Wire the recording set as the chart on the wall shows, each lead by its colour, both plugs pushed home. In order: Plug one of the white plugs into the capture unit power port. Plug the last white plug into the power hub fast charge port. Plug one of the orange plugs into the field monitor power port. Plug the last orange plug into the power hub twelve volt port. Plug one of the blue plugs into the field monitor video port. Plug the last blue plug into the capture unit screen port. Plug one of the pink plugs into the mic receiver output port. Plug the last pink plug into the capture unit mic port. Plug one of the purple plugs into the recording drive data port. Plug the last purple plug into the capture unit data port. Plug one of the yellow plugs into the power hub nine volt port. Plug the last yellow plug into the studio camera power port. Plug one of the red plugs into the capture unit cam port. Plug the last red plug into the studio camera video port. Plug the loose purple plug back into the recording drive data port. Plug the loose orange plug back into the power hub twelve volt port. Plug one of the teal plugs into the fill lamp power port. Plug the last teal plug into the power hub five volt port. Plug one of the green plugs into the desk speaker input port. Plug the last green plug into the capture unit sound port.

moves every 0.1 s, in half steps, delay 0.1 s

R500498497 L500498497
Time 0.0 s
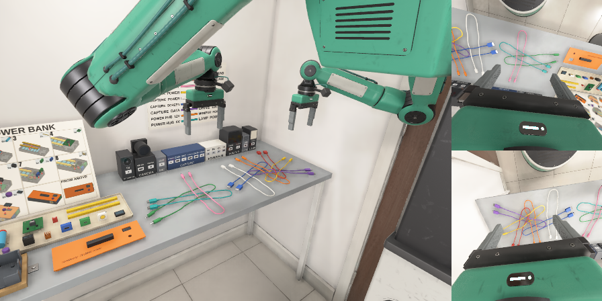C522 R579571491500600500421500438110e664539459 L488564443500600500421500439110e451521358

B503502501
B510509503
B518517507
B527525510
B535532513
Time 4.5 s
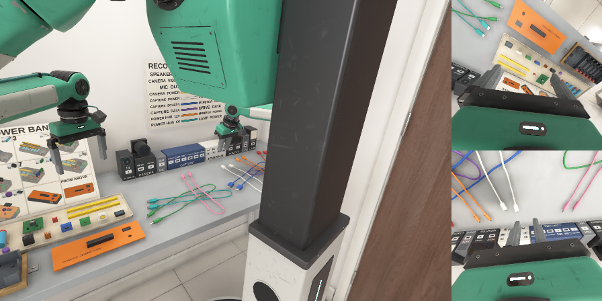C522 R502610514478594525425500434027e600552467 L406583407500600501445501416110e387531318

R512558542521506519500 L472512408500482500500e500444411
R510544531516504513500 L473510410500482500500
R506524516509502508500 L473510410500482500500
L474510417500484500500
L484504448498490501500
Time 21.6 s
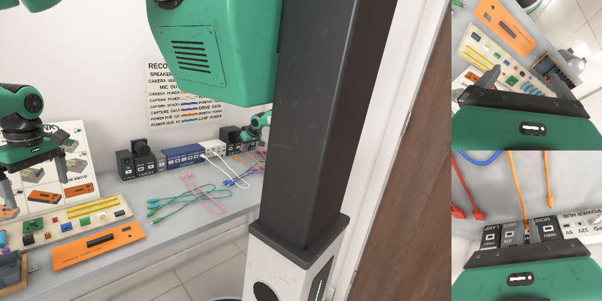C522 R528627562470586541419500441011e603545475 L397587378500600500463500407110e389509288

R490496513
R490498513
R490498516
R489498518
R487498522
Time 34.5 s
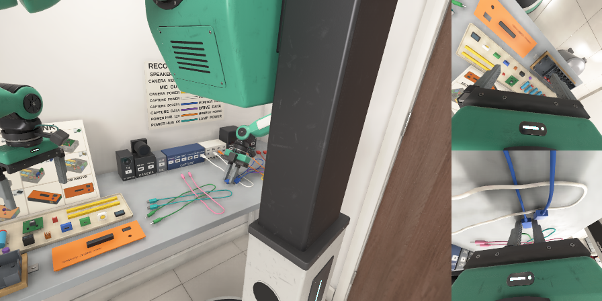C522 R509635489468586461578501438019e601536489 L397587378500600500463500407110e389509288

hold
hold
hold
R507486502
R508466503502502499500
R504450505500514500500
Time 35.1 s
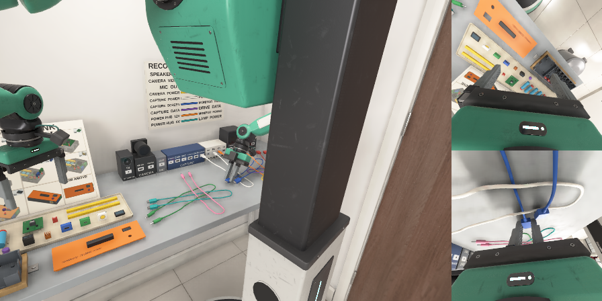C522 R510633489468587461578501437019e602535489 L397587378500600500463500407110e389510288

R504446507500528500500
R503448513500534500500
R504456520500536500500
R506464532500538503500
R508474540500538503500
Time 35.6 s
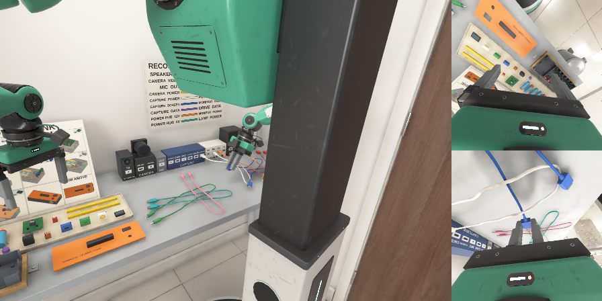C522 R511620494459587472557500418019e610526491 L397587378500600500463500407110e389509288

R510484546500538500500
R510490549500540500500
R510496549500538500500
R510500549500538500500
R510500549500538500500
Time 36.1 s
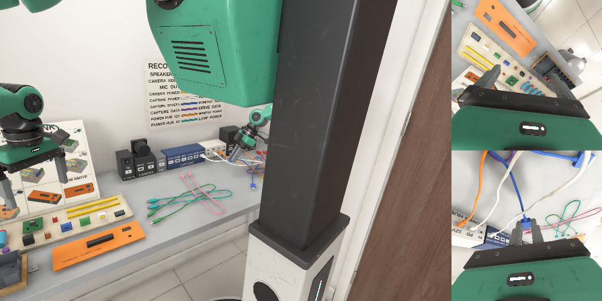C522 R513617507451586488524500403019e615520491 L397587378500600500463500407110e389509288

R510498549502538499500
R510498549502538499500
R510498549500538500500
R513498549500538500500
R513498549502538499500
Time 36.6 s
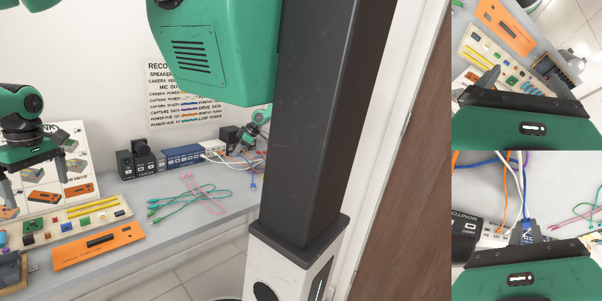C522 R515617521450587506487499401019e617521488 L397587378500600500463500407110e389509288

R512498551503538500500
R512498551501538502500
R512498548500538500500
R512498548500538500500
R510500549500538500500
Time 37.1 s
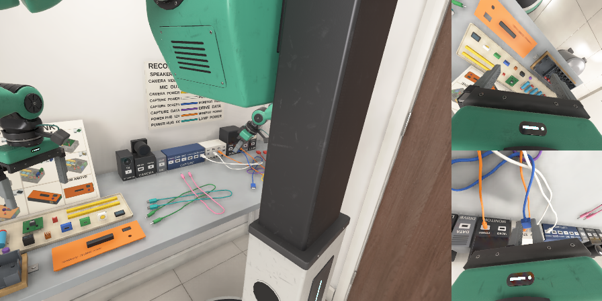C522 R518617535456586523453499412019e617528483 L397587378500600500463500407110e389509288

R510502549502538499500
R507506549502540499500
R503512547500538500500
R499522545502532499500
R495532541502524499500
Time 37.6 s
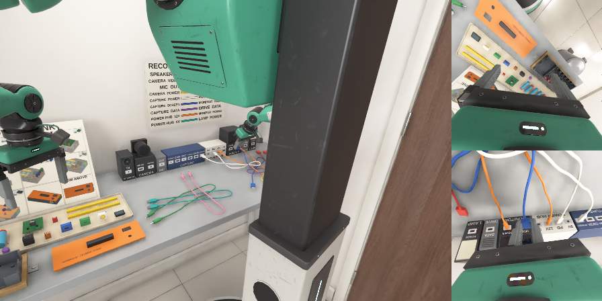C522 R520619549467587537425499434019e610539477 L397587378500600500463500407110e389510288

R490532532501514502500
R488528520
R494516508
hold
hold
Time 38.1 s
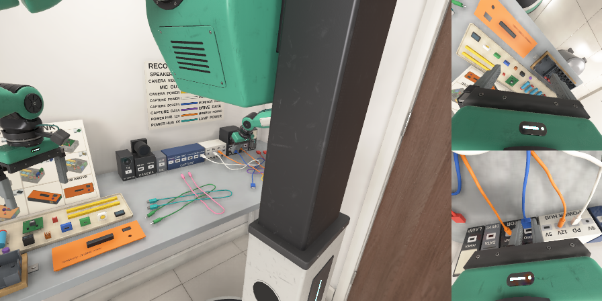C522 R518627555470586541419499441019e601547476 L397587378500600500463500407110e389509288

hold
R500498500
hold
hold
hold
hold
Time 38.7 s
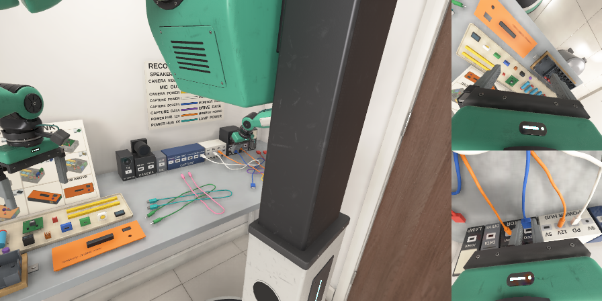C522 R518627555470586541419499441019e601547476 L397587378500600500463500407110e389509288

R497498505
R493498511
R490498513
R490498513
R493498514
R492496515
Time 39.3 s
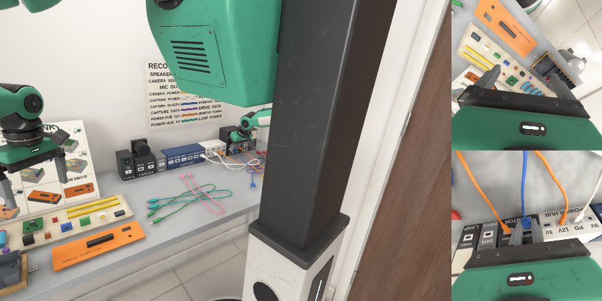C522 R516627558470586540419499441019e598547478 L397587378500600500463500407110e389509288

R490498519
R488498520503500500500
R492498515
hold
hold
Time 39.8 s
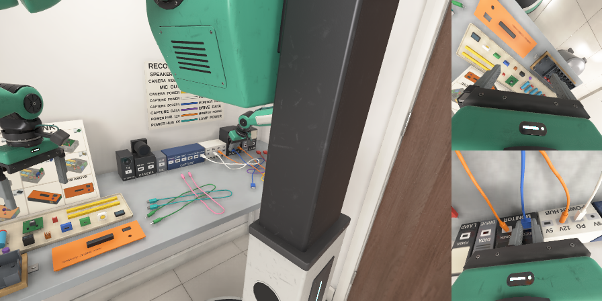C522 R514626560471587539419500441019e595547479 L397587378500600500463500407110e389510288

R498498510
R500498506503500503515
R501498502503500503507
R503496497
R507480489
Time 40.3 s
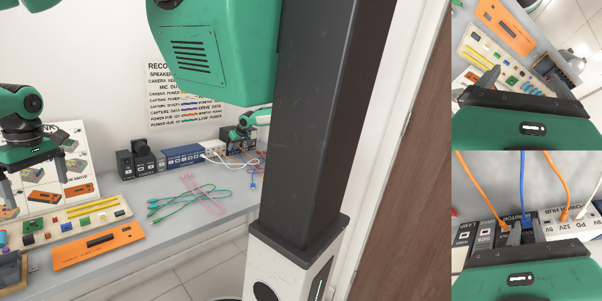C522 R514626560470587540419499441026e596547479 L396587378500600500464500407110e389510288

R510458481502498499500
R514456473500490500500
R513464466500480500508
R511476464500470500500
R509486464500466500500
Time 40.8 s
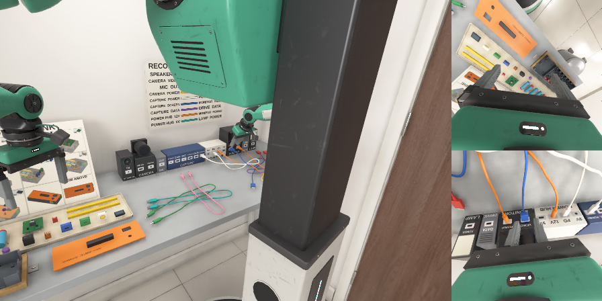C522 R517617554466586537426500433034e605542479 L397587378500600500463500407110e389509288

R507492462500464500500
R509496461498464501500
R509498461498464501500
R510500460500464500500
R510500460500464500500
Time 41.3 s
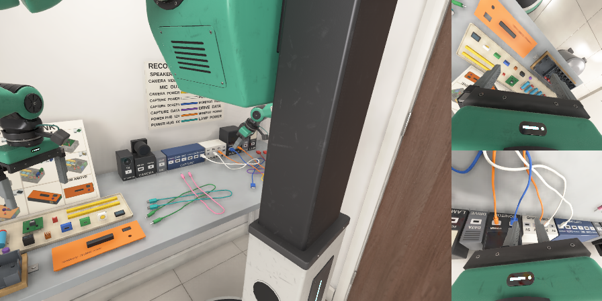C522 R519616543456587524453500412034e614529484 L397587378500600500463500407110e389510288

R509500461498464501500
R507500462498464501500
R509500461500464500500
R509500458500464500500
R507500459500464500500
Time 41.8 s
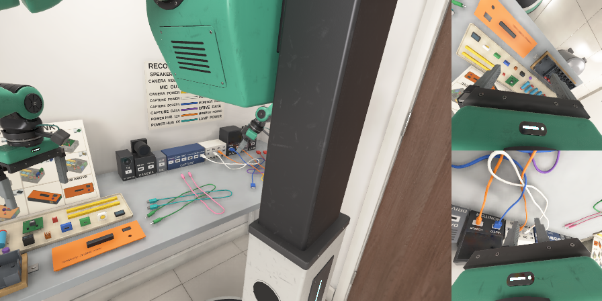C522 R522617533450587507486500401034e617520489 L397587378500600500463500407110e389510288

R509500461500464500500
R510500460500464500500
R510500460500464500500
R510502460500464500500
R512502461500464500500
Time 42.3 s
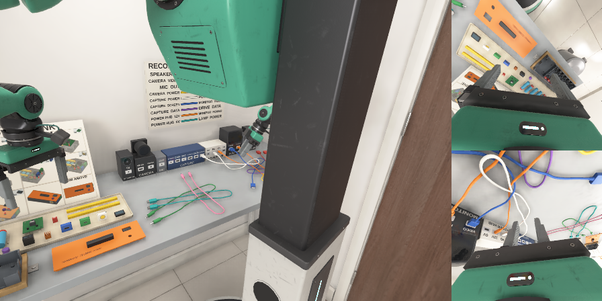C522 R524617522451587491520501402034e618516491 L397587378500600500463500407110e389510288

R512502461500464500500
R512502461500464500500
R510502462500464500500
R510502462500464500500
R512502461499464498500
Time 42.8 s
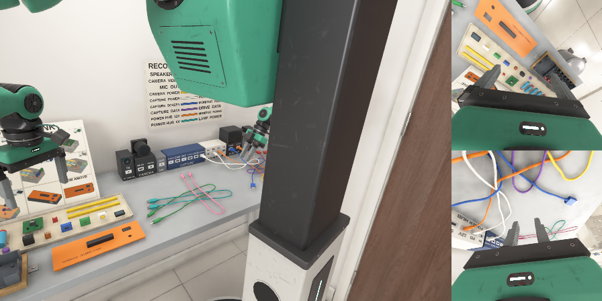C522 R527619512457587475552501415034e618516491 L397587378500600500463500407110e389510288

R513502460499464498500
R513502460498464501500
R513502463498464501500
R513504463500464500500
R513504460500464500500
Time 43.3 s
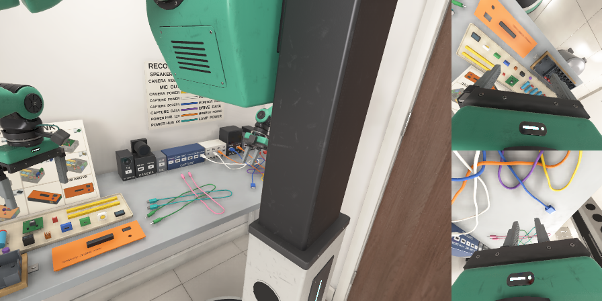C522 R530620502468586461578500438034e617517492 L397587378500600500463500407110e389510288

R513502463500464500500
R513502463500466500500
R514502464500466500500
R516502463500464500500
R513502463500464500500
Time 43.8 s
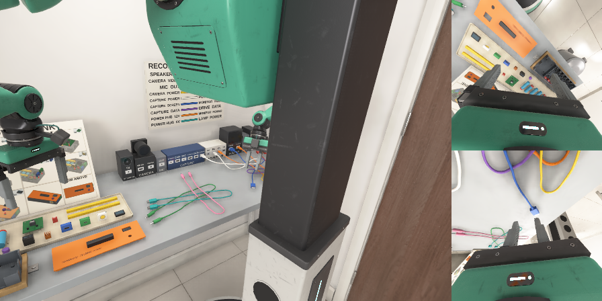C522 R534621491483587453595500467034e615519492 L397587378500600500463500407110e389510288

R513504463500464500500
R511502467500468500500
R507500478500480500500
hold
hold
